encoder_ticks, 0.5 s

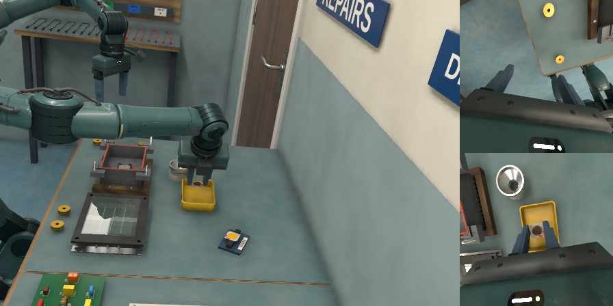R joints 87 24 -94 41 -65 77 -73, 635 -180 57, 1 40 -92, 100 -4 0, 27. L joints 110 44 -106 111 103 -83 -153, 421 165 127, 0 -1 -100, -62 -79 1, 88. Torso joints 314. Base. Camera 456 -1119 623, 23 86 -45, 97 -19 13
3042,2318,977,2519,1311,2929,1213,27,3299,2544,846,3312,3219,1104,304,88,314,0,0,2048

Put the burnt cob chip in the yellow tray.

3032,2314,982,2495,1316,2913,1231,25,3299,2544,847,3312,3219,1104,304,88,314,0,0,2048
